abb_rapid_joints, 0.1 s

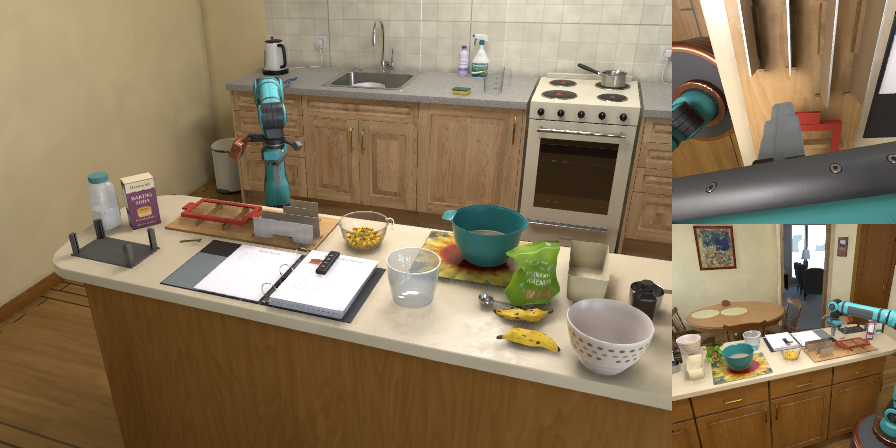R joints -37 -6 95 0 92 109, 485 316 1072, 0 0 -100, 96 30 0, 0. Base. Camera 2072 1459 1851, -78 -45 -44, -49 87 -4
MoveAbsJ [-36.5,-6.3,94.7,0.3,91.6,109.4], vmax, fine, tool0;
g_MoveTo 0.0;
Set_base [0.0,0.0,0.0];

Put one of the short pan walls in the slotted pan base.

MoveAbsJ [-38.6,-6.4,95.5,0.3,90.9,113.6], vmax, fine, tool0;
g_MoveTo 15.0;
